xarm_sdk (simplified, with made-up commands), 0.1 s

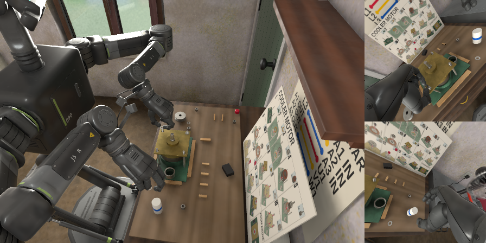R 379 -198 165, 0 0 -100, 94 -34 0, 47, tips 15 16 124, 23 78 125, 6 78 125, -10 40 66, -21 39 60. L 363 55 113, 0 0 -100, -97 25 0, 3, tips 17 -34 107, 19 -57 107, 7 -45 63, -11 -43 56, -22 -41 51. Base. Camera 546 -530 744, -13 70 -70, 99 15 -3
right.set_servo_cartesian([379.3, -197.9, 164.6, -179.9, 0.3, 70.3])
right.set_gripper_position(418)
right.move_thumb(14.9, 15.9, 124.3)
right.move_index(23.3, 78.1, 125.2)
right.move_middle(6.2, 78.0, 125.4)
right.move_ring(-9.6, 39.8, 66.0)
right.move_little(-21.3, 39.1, 59.9)
left.set_servo_cartesian([362.8, 55.4, 113.3, 179.9, 0.1, -104.6])
left.set_gripper_position(24)
left.move_thumb(17.5, -33.7, 106.9)
left.move_index(18.6, -57.4, 107.2)
left.move_middle(6.6, -45.4, 63.2)
left.move_ring(-10.5, -42.7, 55.9)
left.move_little(-21.9, -41.4, 50.8)
base.move(0.0, 0.0, 0.0)

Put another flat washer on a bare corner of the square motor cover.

right.set_servo_cartesian([379.4, -197.8, 164.6, -179.9, 0.3, 70.3])
right.set_gripper_position(419)
right.move_thumb(15.3, 16.2, 124.0)
right.move_index(23.9, 78.7, 125.1)
right.move_middle(6.2, 77.5, 124.9)
right.move_ring(-9.6, 39.9, 66.1)
right.move_little(-21.1, 39.0, 60.0)
left.set_servo_cartesian([363.9, 54.4, 107.7, 179.9, 0.1, -104.6])
left.set_gripper_position(0)
left.move_thumb(17.8, -37.8, 104.4)
left.move_index(19.2, -53.8, 105.7)
left.move_middle(6.6, -45.0, 62.5)
left.move_ring(-10.7, -43.0, 55.6)
left.move_little(-21.3, -40.9, 51.6)
